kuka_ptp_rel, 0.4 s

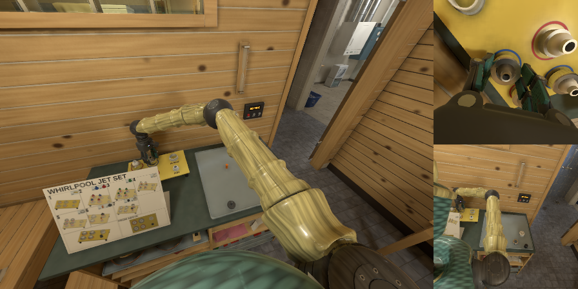R joints 97 4 61 62 -69 -68 -171, 888 118 93, 0 1 -100, -69 73 0, 55. Torso joints 715. Base. Head -22 40. Camera 128 -32 753, 71 -28 -64, -37 -93 0

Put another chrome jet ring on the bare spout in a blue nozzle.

PTP_REL {A1 -0.16, A2 0.14, A3 0.41, A4 -0.09, A5 -0.20, A6 -0.49, A7 3.92}
GRIP(50.5)
SET_torso({t1 -1.4})
